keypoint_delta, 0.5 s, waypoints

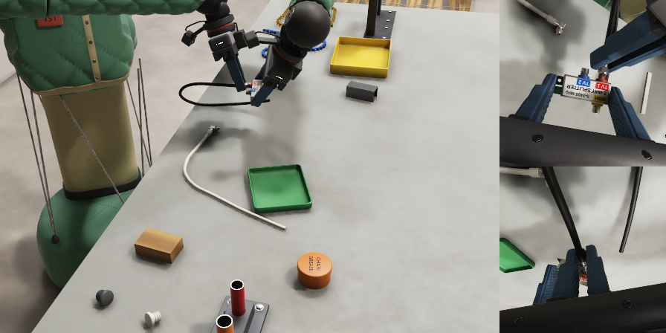R -36 603 1163, 31 91 -27, 14 24 96, 10. L 4 600 1133, -46 83 32, 14 -29 95, 62. Camera 700, -2 58 81, 100 3 0

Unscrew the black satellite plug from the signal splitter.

R506527551488421397489469405 L500500501497504488501498506
